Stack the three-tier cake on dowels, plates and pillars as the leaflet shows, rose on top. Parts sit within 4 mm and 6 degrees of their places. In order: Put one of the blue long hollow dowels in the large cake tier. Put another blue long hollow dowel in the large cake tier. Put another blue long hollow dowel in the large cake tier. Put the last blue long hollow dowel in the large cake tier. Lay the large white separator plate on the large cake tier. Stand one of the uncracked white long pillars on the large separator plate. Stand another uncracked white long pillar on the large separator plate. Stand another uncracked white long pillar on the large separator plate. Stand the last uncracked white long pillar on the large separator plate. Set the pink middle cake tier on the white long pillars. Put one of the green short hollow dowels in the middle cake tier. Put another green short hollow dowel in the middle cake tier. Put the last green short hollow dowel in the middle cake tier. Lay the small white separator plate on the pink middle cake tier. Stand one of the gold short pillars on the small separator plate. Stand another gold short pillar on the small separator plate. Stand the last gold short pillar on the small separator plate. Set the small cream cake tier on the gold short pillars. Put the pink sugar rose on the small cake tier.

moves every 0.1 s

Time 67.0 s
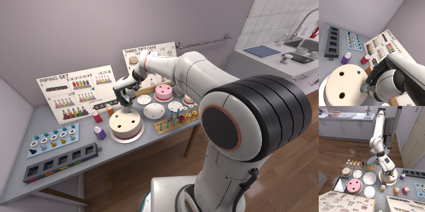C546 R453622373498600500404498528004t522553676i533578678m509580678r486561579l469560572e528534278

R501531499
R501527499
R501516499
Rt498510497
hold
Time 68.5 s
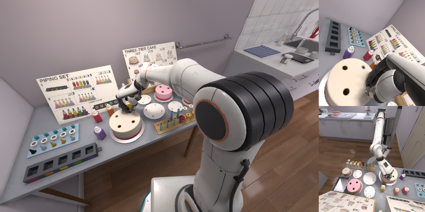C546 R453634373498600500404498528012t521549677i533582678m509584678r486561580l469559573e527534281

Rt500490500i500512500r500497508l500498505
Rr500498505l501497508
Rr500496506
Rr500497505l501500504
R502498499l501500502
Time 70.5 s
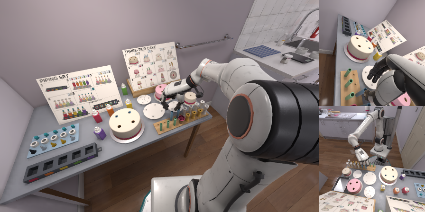C546 R518631375498600501404498528033t521539677i533594678m509594678r486557594l470555585e538533275

hold
hold
hold
hold
hold
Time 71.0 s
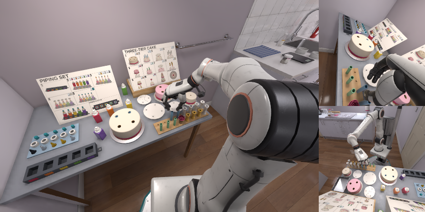C546 R519631375500600500404500528033t521539677i533594678m509594678r486557594l470555585e538533275

R500506499501499500500t501505500i500495500m500495500
R500514499
R500518499t500505500i500495500m500495500
R500517499t500504500i500495500m500494500
R500512499t500504500i500495500m500495500
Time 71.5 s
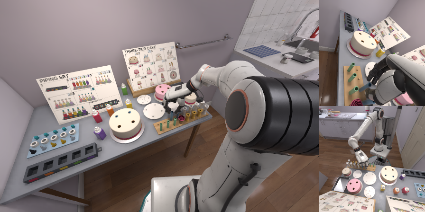C546 R519639375500600500404500527020t521546677i533587678m509587678r486557594l470555585e538533278

R500505499t500504500m500496500
R500501499t500503499m500498499r500500499
Rt500506498i500497499m500496498r500501497l500500497
Rt500501500i500499500m500499500r499500500l500500499
Rt500503499i500498499m500498499r500500499l500500499
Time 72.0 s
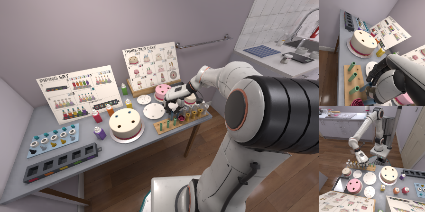C546 R519640375500600501404500527010t522551676i533583678m509582677r486557592l470555583e538533278

Rt500500501i500497500m500497501r500500502l500500502
Rt500502501
Rt500497501i500497501m500500501
Ri500496500m500503500
Ri500495500
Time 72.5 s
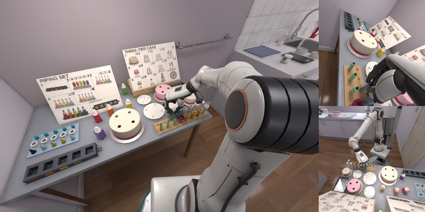C546 R519640375500600501404500527010t521549677i534578678m509582678r486557594l469555585e538533278

Ri500494500
Rt500502500i500500499m500499500
Rt500506499i499499499m500497499r500500498l501500499
Rt501507498r500500496l501501496
Rm500498499r500500496
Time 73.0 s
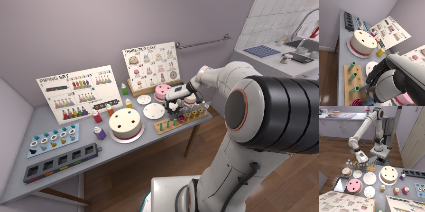C546 R519640375500600501404500527006t521551676i533577678m509581678r486557591l470556582e538533278

Rt500505499i500497499m500497499r500500496l501501496
Rt500505499i499495499r500500496l501501497
Rt500506498i499495498m500496498r500500496l501501497
Rt501507498r500501496l500501497
Rt501508498i499496498m500496499r500501496l500500497
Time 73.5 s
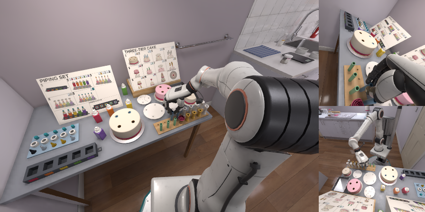C546 R519640375500600501404500527005t521552676i533576677m509580677r486558585l470558577e538533278

R501498499r499501496l500501497
R501494499m500496499r499501496l500501497
R500485500t501508498i499495499l500501497
R497475499r500502498l500501498
R487466495500499500500
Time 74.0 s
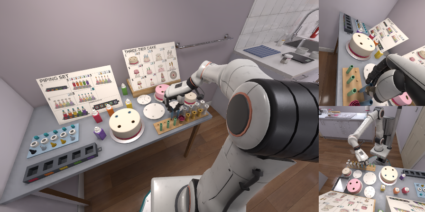C546 R518632375500600501404500527004t521552676i533575678m509580678r486559581l469559573e538533275

R475462489500498500500r500502498
R464467485500498500500t501510497i499495498m500495498l500500499
R456475483500497500500
R452483482499497501500t501511497
R452488482499497501500
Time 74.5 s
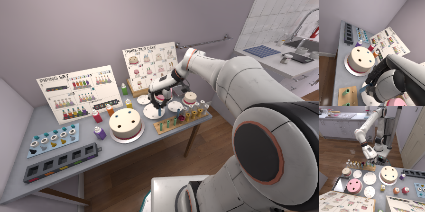C546 R496618367500600501403500522004t521552676i534575678m509580678r486561579l468559572e535532264

R452490481500496501500
R451490481500496501500
R450489481500497502500
R451489481500497502500
R451490481500497502500
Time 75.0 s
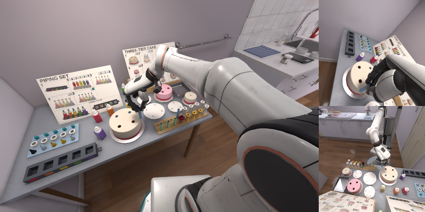C546 R469613357501600501401501516004t521552676i534575678m509580678r486561579l468559572e536532260

R451490482500497502500
R451492481500496502500
R453495482500497502500
R463503486500498502500
R476509491500498502500
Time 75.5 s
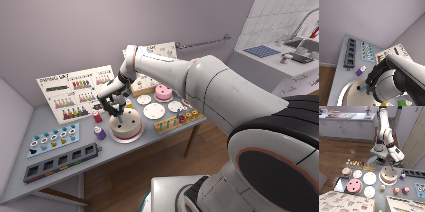C546 R446611348501600501401501510004t521552676i534575678m509580678r486561579l468559572e534532263

R489508495
hold
hold
hold
hold
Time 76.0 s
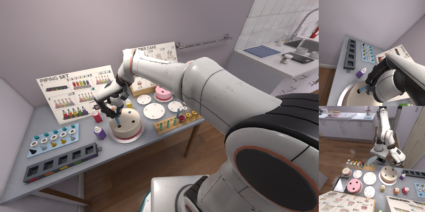C546 R444613347499600500400499510004t521552676i534575678m509580678r486561579l468559572e534532264

hold
R501500501
hold
hold
hold
R501501499501500501500
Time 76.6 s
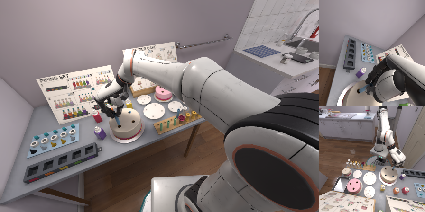C546 R443613347499600500400499510004t521552676i534575678m509580678r486561579l468559572e534532264

R501503498501500502500
R501506498
R502510499
R501513500
R501516500
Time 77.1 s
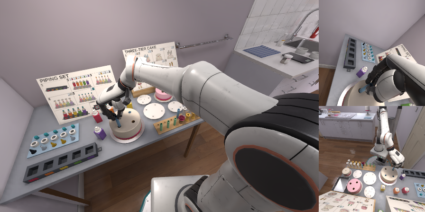C546 R443618347498600501401498510004t521552676i534575678m509580678r486561579l468559572e534532264

R501524499
R501531499
R501532499t502510497i499494498m499494497
R501527500
R502515500
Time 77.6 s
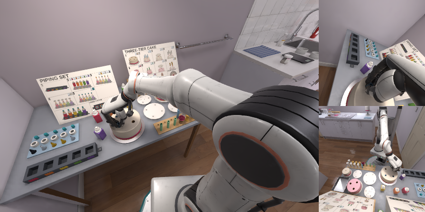C546 R443634347498600501401498510003t522552676i534575678m509580677r486561579l468559572e531532268

hold
hold
hold
hold
Rt500505499i499497499m500497499
Rt499500500i500500501m500499500
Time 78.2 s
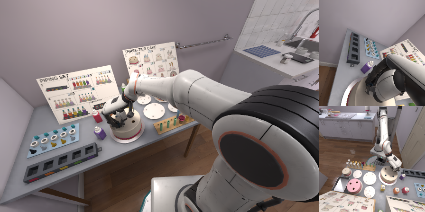C546 R443634347497600501401497510003t522553676i534575678m508580677r486561579l468559572e531532268

Rt500499500i500501500m500501500
Rt500498500i500502500m500502500
Ri500502499m500502499
Rt500497500i500503500m500503500
Rt500492500i501515501m500509500r500500504l501498504
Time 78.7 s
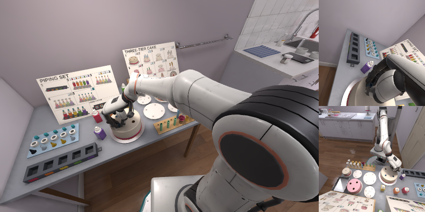C546 R444634347498600501401497510010t522549677i534578678m508583677r486561579l468559572e531532268

Rt500489500i499518500m500513500r500498505
Rt500492500i499513500m500509500r500497510l501497509
Rr500499506l500499505
Rr500500505l501499503
Rr500500503l501500502
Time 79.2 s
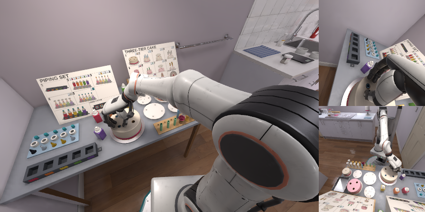C546 R443634347498600501401497510033t522540676i533594678m509594677r486558589l469556580e531532268

R505495501l501500502
R512488504500501500500r500500503l500500502
R525487509500502500500r500500503l500500503
R540492515500502500500r500499502
R549497518500503500500r500499502
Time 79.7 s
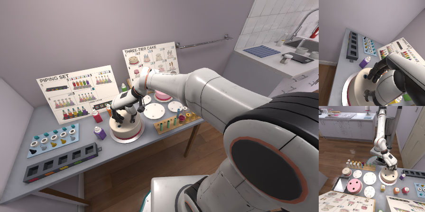C546 R456630352497600502401497513033t522540677i533594678m509594677r486558593l469556584e534532265

R551500519500503499500
R551501519500503498500
R551502520499503498500
R551502520499503498500
R551502519499503498500
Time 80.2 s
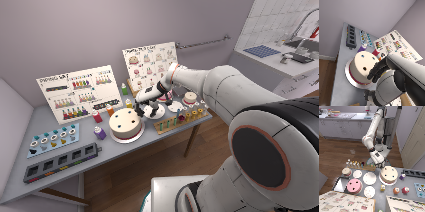C546 R484630363497600502402497518033t522540677i533594678m509594677r486557594l469556584e535532265

R552501519500503498500
R552501519500503498500
R551502519499503498500
R550502519499503498500
R551502519500503498500
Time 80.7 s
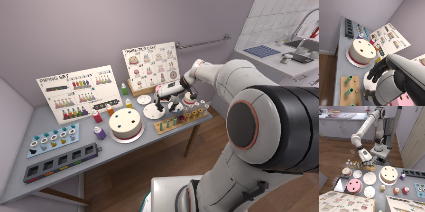C546 R509631372498600502403497524033t522540677i533594678m509594677r486557594l469556584e536532272

R551501519500503498500
R546501517
R536501514499502498500
R524501509
R510500504
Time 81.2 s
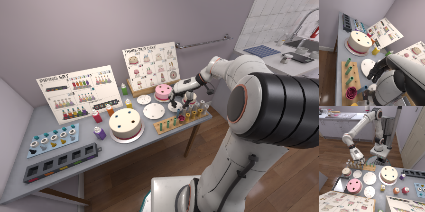C546 R530631380499600501404499528033t522540677i533594678m509594677r486557594l469556584e540534281

R502500500
hold
hold
hold
hold
R499499499
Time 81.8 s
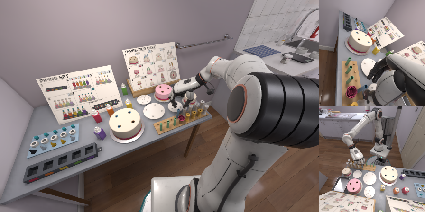C546 R530631380500600501404500528033t522540677i533594678m509594677r486557594l469556584e540534281

hold
hold
hold
R501507499t499505500i500495500m500496500
R501514498
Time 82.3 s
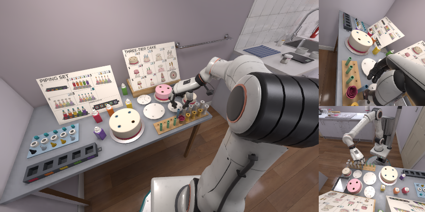C546 R530633380500600501404500527028t521542677i534591678m508592678r486557594l469556584e540534281

R500519498i500494500m500496500
R500518499t500504500i500494500m500496500
R500512500t500504500i500495500m500496500
R500505499t500504500m500496500
R500501499t501500500m501500500
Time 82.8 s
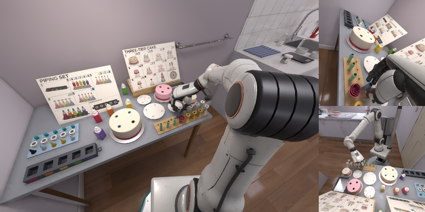C546 R530640380500600501404500528015t521548677i533584678m508586678r486557594l469556584e541535284

Rt500503499i500497499m500499500r500500499l501500499
Rt500501500i500499500m500499500r499500500l501499500
Rt500504500i500495500m500496500
Rm500496500
Rt500504500i500495500m500496500
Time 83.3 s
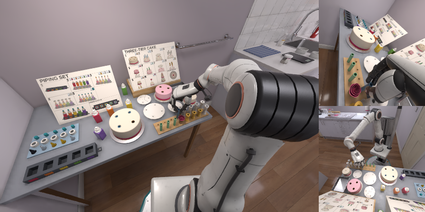C546 R530640380500600501404500528009t522551676i534579678m509583678r485557594l470555585e541535284

Rt500504500i500494500m500496500
Rt500499500m500501500
Rt500503499i500498499m500499499r500500499
Rt500508497i499498498m500497498r500501496l500501497
Rt501509497i499498498r500500496l501501496
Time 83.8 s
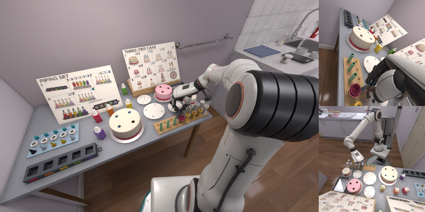C546 R530640380500600501404500528005t522553676i534576678m509582677r486557592l470556583e541535284

Rr500500496
Ri499496499m500496499r500500496l501501496
Rr500501496
Rr500501496l501501497
Rr500501496l500501497
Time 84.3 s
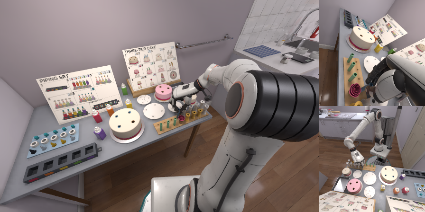C546 R530640380500600501404500528005t522553676i534576678m509582678r486558586l470557578e541535284

R501498499
R501497499t500507498r500501496l500501497
R499491499
R497480498m499496498r500501497l500501497
R487473494
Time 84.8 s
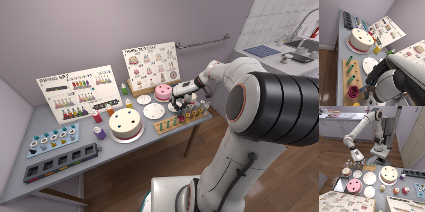C546 R529634379500600501404500528004t522553676i534576678m509582678r486559581l469559573e540534282

R470474488r499502498
R458477484t500508498m500495498
R453480482i499496498r499502499
R452482482500500501500t500510497
R452483482i499495498m500494498
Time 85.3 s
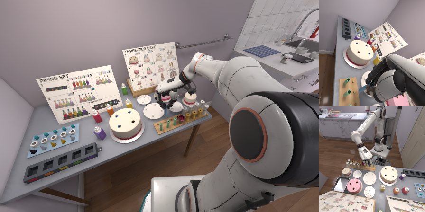C546 R506623371501600501404500528004t521553676i534576677m509581677r485561580l469559572e536532268

R451482482
R451482481t501510497
R452483481m500494497
R453483482
R453483482
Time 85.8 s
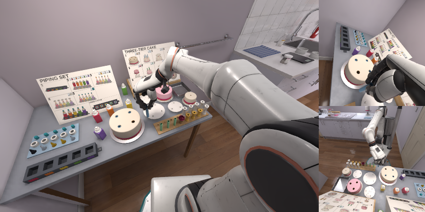C546 R479614361501600501404501528004t522553676i534575677m509581677r485561580l469559572e536532259

R452484482
R457492484
R468502488
R482506493
R493504497
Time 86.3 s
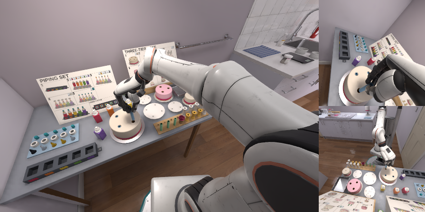C546 R461613355501600501404500527004t522553676i534575677m509581677r485561580l469559572e537532258

hold
hold
hold
R501499500500500501500
R501500499501500501500
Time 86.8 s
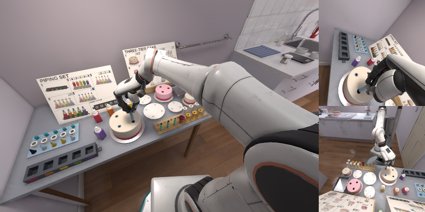C546 R461613355499600501404499528004t522553676i534575677m509581677r485561580l469559572e537532258

R501503498503500502500
R501505498503500502500
R502507499t500510497i499497499
R501511500501500500500
R501514500
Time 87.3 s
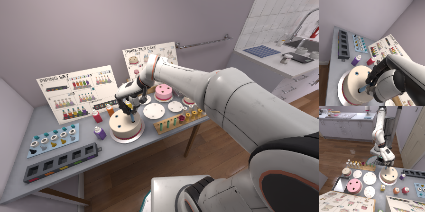C546 R461617355497600505404496527004t522553676i534576678m509581677r485561580l469559572e538532256

R501519499
R501528500
R501532500
R501530500
R501521499
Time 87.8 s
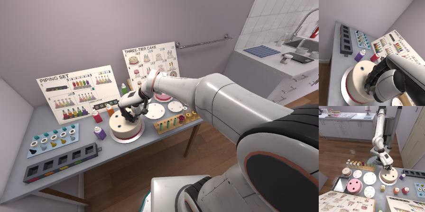C546 R461632355498600504404497527004t522553676i534576678m509581677r485561580l469559572e536532261

R501510499
hold
hold
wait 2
Rt500505498i499498499m500497498
Rt499500500i500499500m500499500
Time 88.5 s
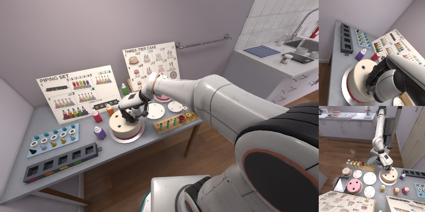C546 R461634355497600505404496528004t522553676i534576678m509581677r485561580l469559572e536532261

Rt500499500i500501500m500501500
Rt500499500i500502500m500502500
Rt500498500i500503500m500502500
Rt500497500i500503500m500503500
Rt500491500i500513500m500509500r500499502l501498503
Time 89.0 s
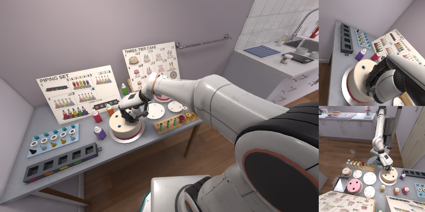C546 R461634355497600505404496528010t521550676i534579678m509584678r485561580l469559572e536532261

Rt500489500i500515500m500510500r500497509l501497505
Rm500507500r500499507l501497508
Rr500499504l501499504
Rr500500503l501500502
Rr500500503l501500502
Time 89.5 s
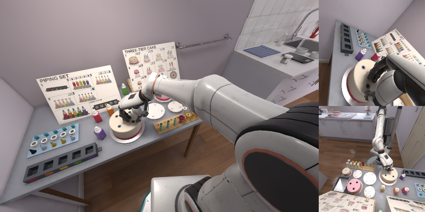C546 R461634355497600505404496528033t521539676i534594678m509594678r486558588l470556579e536532261

R502494502r500500503
R504485505500499500500r500500503l500500502
R511483514499497500500t500494500i500506500m500507500r500500503l500500503
R520488527499495499500t500488500i500512500m500512500
R526497536499494499500t500483500i500517500m500517500r500499502
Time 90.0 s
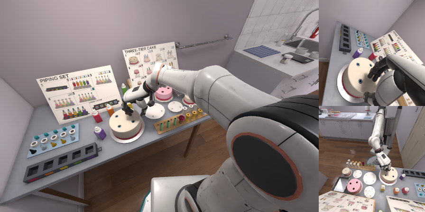C546 R466628362498600504403497523044t521534676i534599678m509600678r486558593l469556584e534532265

R528504539498493499500t500482500i500518500m500518500l501500501
R529510540498493499500t500482500i500518500m500518500
R528513539499493499500t500482500i500517500m500517500
R527517538500493499500t500482500i500517500m500517500
R526521536500493499500t500482500i500516500m500517500
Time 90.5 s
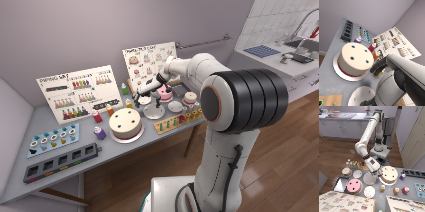C546 R481633383498600502401498510100t521506676i534628678m509627678r486557594l470556584e531536288

R523526531499494499500t501486501i500517500m500518500
R520532526499496499500t501484499i499511501m500516500
R514534518500497499500
R507530509i500504499
R502519502
